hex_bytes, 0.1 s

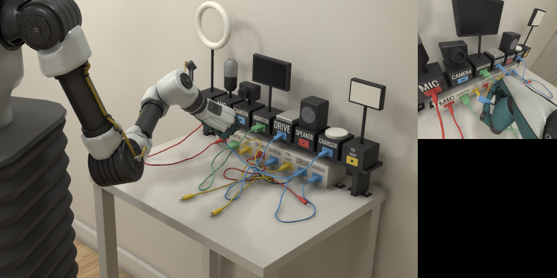R 43 717 1642, 8 88 46, 99 -1 -16, 1, tips 18 35 105, 19 57 107, 7 45 63, -11 43 55, -23 42 51. Base. Camera 809, 0 41 91, 100 -1 0

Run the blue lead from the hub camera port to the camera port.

8187F580E79B80D8C3FF5800800800800800800800800800800800800800800800800800800
